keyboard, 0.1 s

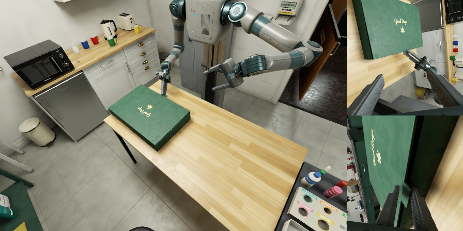R -182 876 1051, -15 52 -84, 39 81 43, 25. L 141 545 731, -59 61 52, -46 -79 41, 90. Base. Camera 978, -8 74 67, 99 11 0

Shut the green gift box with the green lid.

R> f3 x1
